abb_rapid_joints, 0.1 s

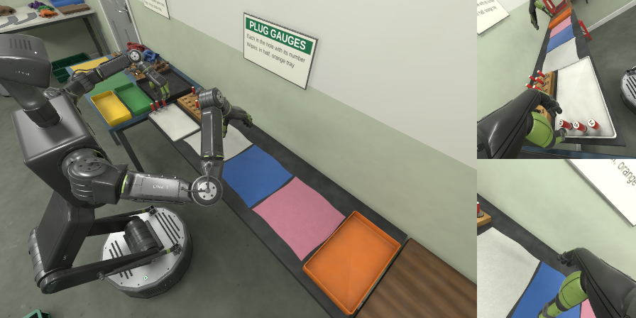R joints 70 40 -46 102 -129 97 -138, 555 -212 178, 0 0 -100, 100 0 0, 96, tips 15 -12 123, 21 106 124, 4 106 125, -13 107 122, -28 104 102. L joints 54 65 -41 91 102 -79 -47, 477 332 93, 0 0 -100, -42 91 0, 28, tips 15 -25 124, 24 -68 125, 6 -68 125, -10 -40 66, -21 -39 60. Torso joints 337. Base. Camera 123 -766 794, 41 51 -75, 77 -64 -1
T_ROB_R: MoveAbsJ [69.7,40.3,-45.9,101.8,-129.5,96.7,-137.7], vmax, fine, tool0;
T_ROB_R: g_MoveTo 96.0;
T_ROB_R: Set_thumb [14.9,-12.0,123.1];
T_ROB_R: Set_index [21.1,105.6,124.2];
T_ROB_R: Set_middle [3.9,106.3,125.3];
T_ROB_R: Set_ring [-12.6,106.7,121.6];
T_ROB_R: Set_little [-28.2,104.3,102.2];
T_ROB_L: MoveAbsJ [53.6,64.7,-41.2,90.6,102.0,-79.1,-46.9], vmax, fine, tool0;
T_ROB_L: g_MoveTo 27.6;
T_ROB_L: Set_thumb [14.9,-25.5,124.4];
T_ROB_L: Set_index [23.7,-68.0,125.3];
T_ROB_L: Set_middle [5.9,-68.2,125.2];
T_ROB_L: Set_ring [-9.9,-40.0,66.3];
T_ROB_L: Set_little [-21.0,-38.9,59.5];
Set_torso [337.1];
Set_base [0.0,0.0,0.0];

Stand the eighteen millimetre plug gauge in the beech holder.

T_ROB_R: MoveAbsJ [69.7,40.3,-45.9,101.8,-129.4,96.7,-137.7], vmax, fine, tool0;
T_ROB_L: MoveAbsJ [52.2,64.8,-41.3,90.6,101.9,-77.8,-47.8], vmax, fine, tool0;
T_ROB_L: g_MoveTo 27.7;
T_ROB_L: Set_thumb [14.7,-25.6,124.4];
T_ROB_L: Set_index [23.9,-68.2,125.2];
T_ROB_L: Set_middle [5.9,-68.6,125.1];
T_ROB_L: Set_ring [-9.9,-40.2,65.8];
T_ROB_L: Set_little [-20.8,-38.8,59.6];
